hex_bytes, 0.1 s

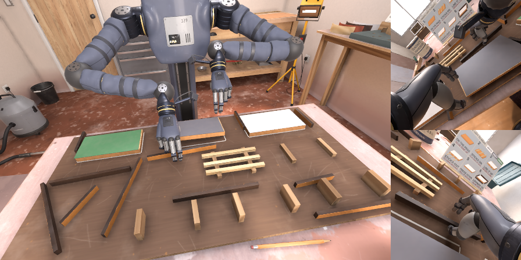R -92 450 433, 3 98 -20, 14 -20 -97, 39, tips 15 20 124, 24 74 126, 6 74 125, -10 40 66, -21 39 59. L 64 389 634, 1 100 -9, -6 9 99, 60, tips 15 -9 125, 24 -84 126, 7 -84 126, -10 -40 66, -21 -39 60. Base. Camera 482, -4 63 78, 100 6 0

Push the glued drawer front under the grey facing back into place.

7F17F47B480080080099B800800800800800800800800800800800800800800800800800800800800800604800800800800800800800800800800800800800800800800800800
